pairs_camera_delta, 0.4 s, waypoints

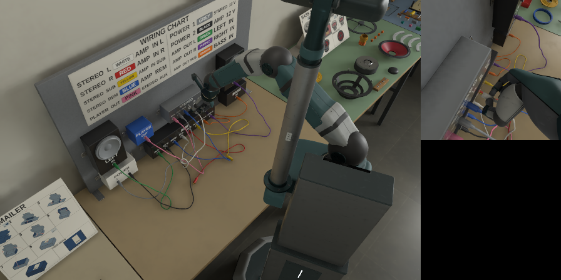R -71 -120 1569, -67 59 46, 56 0 83, 0, tips 18 36 107, 18 57 108, 6 45 63. Base. Camera 1326, 0 -64 -77

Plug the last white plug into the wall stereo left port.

position x=-4 y=-4 z=+4 rotation rx=+0.0 ry=+0.1 rz=+0.0 thumb thumb_x=-1 thumb_y=+4 thumb_z=-2 index index_x=+1 index_y=-6 index_z=-4 middle middle_x=+0 middle_y=+0 middle_z=+0 | base forward=+0 left=+0 turn_left=+0.0
